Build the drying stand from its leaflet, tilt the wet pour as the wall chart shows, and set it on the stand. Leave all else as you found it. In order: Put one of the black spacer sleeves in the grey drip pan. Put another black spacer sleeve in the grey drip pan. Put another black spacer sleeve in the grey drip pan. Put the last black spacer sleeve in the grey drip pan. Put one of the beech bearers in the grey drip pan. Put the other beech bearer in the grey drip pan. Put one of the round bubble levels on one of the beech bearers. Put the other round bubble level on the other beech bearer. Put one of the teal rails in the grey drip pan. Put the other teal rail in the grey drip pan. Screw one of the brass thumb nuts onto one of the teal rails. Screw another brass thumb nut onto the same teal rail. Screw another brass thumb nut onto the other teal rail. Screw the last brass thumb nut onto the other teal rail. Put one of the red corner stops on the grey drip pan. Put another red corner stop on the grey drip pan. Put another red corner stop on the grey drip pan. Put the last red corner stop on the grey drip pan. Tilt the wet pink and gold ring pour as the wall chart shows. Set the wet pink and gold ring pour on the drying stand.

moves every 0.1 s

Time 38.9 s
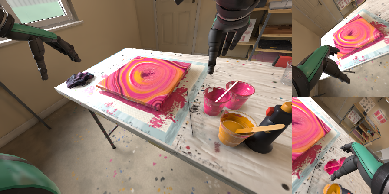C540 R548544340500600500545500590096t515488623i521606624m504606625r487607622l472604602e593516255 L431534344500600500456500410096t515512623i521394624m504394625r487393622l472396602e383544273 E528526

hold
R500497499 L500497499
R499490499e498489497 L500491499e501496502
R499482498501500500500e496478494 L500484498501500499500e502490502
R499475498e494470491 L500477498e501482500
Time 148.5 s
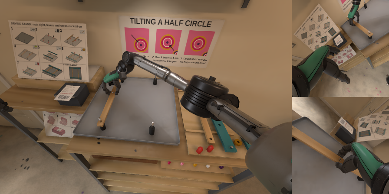C543 R462606375498600501400498507019t516531623i524565625m508565625r490543556l478542551e544554315 L400566298500600500491500400096t515512623i521394624m504394625r487393622l472396602e383521191 E485538

R500504500
R500503500
hold
R500501500
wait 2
Rt501519494i499492498m499490496
Rt501500500i500499500m500499500
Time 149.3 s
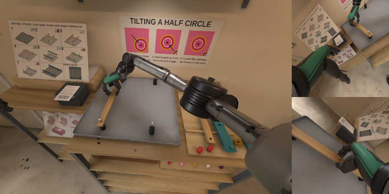C543 R462607376498600501400498507019t516531623i524565625m508565625r490543556l478542551e543554315 L400566298500600500491500400096t515512623i521394624m504394625r487393622l472396602e383521191 E485538

Rt500499500i500501500m500501500
Rt499499500i500502500m500501500
Rt499499500i500502500m500502500
Rt500498500i500503500m500503500
Rt500490500i500508500m500508500r500498503l501499503
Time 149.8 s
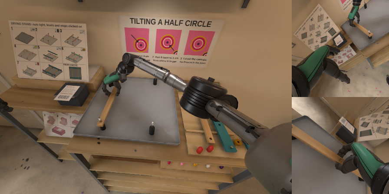C543 R462607375498600501400498507027t516527624i524569625m508569625r490543556l478541551e543554314 L400566298500600500491500400096t515512623i521394624m504394625r487393622l472396602e383521191 E485538

Rt500491500i500506500m499506500r500499503
Ri500503500m499504500r500498506l501498506
Rt500499500m499501500r500499504
R500493499t500502500m499500500r500499506l500499505
R500480499t500511499i499496500m499495499r500499503l500500502
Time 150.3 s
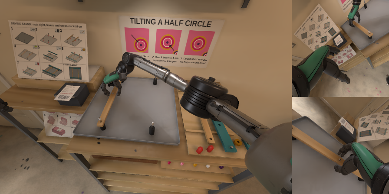C543 R462606375498600501400498507038t516521624i524574625m506574625r490540564l478539558e544554315 L400566298500600500491500400096t515512623i521394624m504394625r487393622l472396602e383521191 E485538

R504467500t500502500i500499500m500498500r500500503l500500502
R512459499t500505500i500497500m500497500r500500501
R525464497t501515496i499491498m500492498r500500498l501500498
R540477495499500499500t500502500i500499500m500499500r500499500l501500500e543495504
R551491493t499493501m500503501r500500501e551501499
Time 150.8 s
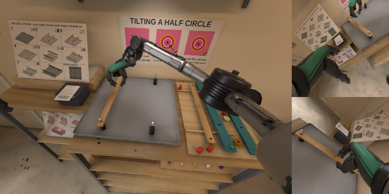C543 R475590374499600502400499507022t516531623i523568624m506568624r490540565l479539559e557550317 L400567298500600500491500400096t515512623i521394624m504394625r487393622l472396602e383521191 E485538

R555498493e552504495
R555500493
R554501492
R554500492
R554500493
